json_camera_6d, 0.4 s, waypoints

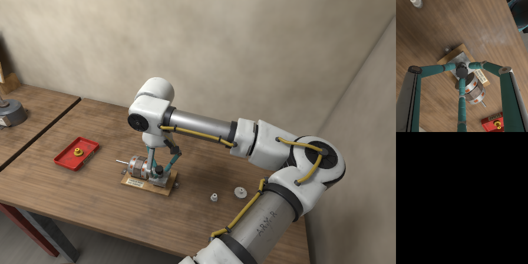R -129 125 732, -9 72 69, -98 7 -20, 35, tips 0 -24 199, 21 12 200, -21 12 200. Base. Camera 703, 9 -72 -68
{"arm": {"position": [-0.129, 0.125, 0.732], "rotation": [0.191, 0.688, -0.700, -0.977, 0.066, -0.202], "gripper": 0.035, "thumb": [0.000, -0.024, 0.199], "index": [0.021, 0.012, 0.200], "middle": [-0.021, 0.012, 0.200]}, "base": [0.000, 0.000, 0.000]}

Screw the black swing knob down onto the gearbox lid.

{"arm": {"position": [-0.129, 0.125, 0.733], "rotation": [0.910, 0.339, -0.239, -0.405, 0.600, -0.690], "gripper": 0.035, "thumb": [0.000, -0.023, 0.199], "index": [0.021, 0.012, 0.199], "middle": [-0.021, 0.012, 0.200]}, "base": [0.000, 0.000, 0.000]}
